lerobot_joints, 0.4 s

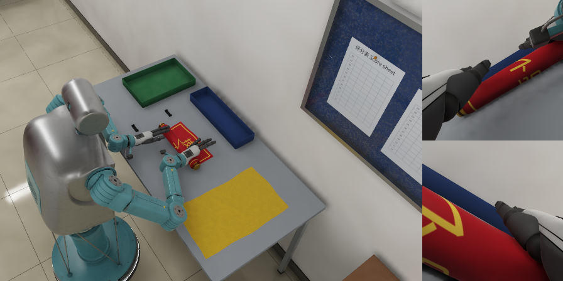R joints 57 29 -75 103 -19 -63 94, 611 -63 768, 53 21 -82, 85 -8 53, 30, tips 54 104 74, 27 144 97, 5 154 102. L joints 55 37 -93 131 -31 -91 102, 462 83 778, 54 -18 -82, -84 -12 -53, 30, tips 56 -104 74, 26 -143 97, 4 -154 102. Torso joints 193. Base. Camera -57 -1062 2324, 38 51 -77, 84 -55 5
{"right_j1.pos": 57.2, "right_j2.pos": 28.7, "right_j3.pos": -75.4, "right_j4.pos": 102.9, "right_j5.pos": -19.1, "right_j6.pos": -63.5, "right_j7.pos": 94.4, "right_grip.pos": 31, "right_thumb_x.pos": 54.3, "right_thumb_y.pos": 103.9, "right_thumb_z.pos": 74.4, "right_index_x.pos": 26.9, "right_index_y.pos": 143.6, "right_index_z.pos": 96.7, "right_middle_x.pos": 4.6, "right_middle_y.pos": 153.6, "right_middle_z.pos": 101.9, "left_j1.pos": 54.6, "left_j2.pos": 37.1, "left_j3.pos": -92.9, "left_j4.pos": 131.1, "left_j5.pos": -30.7, "left_j6.pos": -90.6, "left_j7.pos": 101.6, "left_grip.pos": 31, "left_thumb_x.pos": 55.7, "left_thumb_y.pos": -103.8, "left_thumb_z.pos": 74.2, "left_index_x.pos": 26.4, "left_index_y.pos": -143.0, "left_index_z.pos": 97.3, "left_middle_x.pos": 4.3, "left_middle_y.pos": -153.6, "left_middle_z.pos": 102.2, "t1.pos": 192.9, "forward.pos": 0.0, "left.pos": 0.0, "turn_left.pos": 0.0}

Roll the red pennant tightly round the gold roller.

{"right_j1.pos": 55.6, "right_j2.pos": 29.3, "right_j3.pos": -75.7, "right_j4.pos": 105.1, "right_j5.pos": -21.2, "right_j6.pos": -65.1, "right_j7.pos": 94.6, "right_grip.pos": 30, "right_thumb_x.pos": 51.4, "right_thumb_y.pos": 105.0, "right_thumb_z.pos": 74.4, "right_index_x.pos": 26.8, "right_index_y.pos": 142.9, "right_index_z.pos": 97.1, "right_middle_x.pos": 4.7, "right_middle_y.pos": 153.6, "right_middle_z.pos": 102.0, "left_j1.pos": 54.7, "left_j2.pos": 37.0, "left_j3.pos": -92.8, "left_j4.pos": 131.0, "left_j5.pos": -30.6, "left_j6.pos": -90.6, "left_j7.pos": 101.6, "left_grip.pos": 31, "left_thumb_x.pos": 55.7, "left_thumb_y.pos": -103.9, "left_thumb_z.pos": 74.1, "left_index_x.pos": 26.4, "left_index_y.pos": -143.1, "left_index_z.pos": 96.3, "left_middle_x.pos": 4.4, "left_middle_y.pos": -153.0, "left_middle_z.pos": 102.7, "t1.pos": 192.6, "forward.pos": 12.2, "left.pos": 0.0, "turn_left.pos": 0.0}
